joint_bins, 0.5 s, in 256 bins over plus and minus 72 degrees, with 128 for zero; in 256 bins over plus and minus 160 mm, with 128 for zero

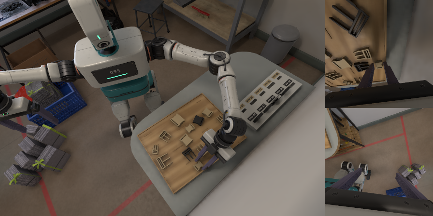R joints 154 66 -117 106 -56 115 -138, 330 -350 232, 0 0 -100, 0 -100 0, 128. L joints 98 49 -99 65 -60 71 126, 612 278 36, 20 -46 -87, 92 40 0, 35. Torso joints 175. Base. Camera 746 157 833, -50 2 -87, 23 97 -11

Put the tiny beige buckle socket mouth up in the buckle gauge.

128 128 128 128 128 128 128 255 127 128 128 128 128 127 128 0 128 128 128 128
